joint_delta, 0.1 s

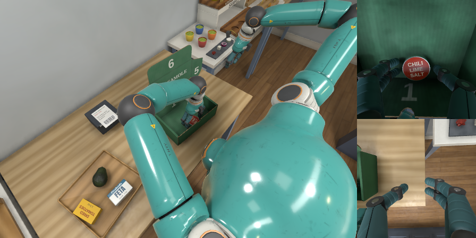R joints 69 123 -58 118 -72 66 -72, 378 -473 990, 19 0 -98, 1 -100 0, 34, tips 0 -26 145, 12 25 146, -12 25 147. L joints 122 8 -99 83 -75 64 -3, 362 -164 848, 0 -1 -100, -14 -99 1, 70, tips 0 44 145, 12 -43 147, -12 -43 147. Torso joints 443. Base. Camera 104 239 1564, 37 -42 -83, -76 -65 -1

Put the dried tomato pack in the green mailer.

R500500500500500500500501t500500500i500500500m500501500 L528521527513523528495501t500500500i500500500m500500500 B500500500
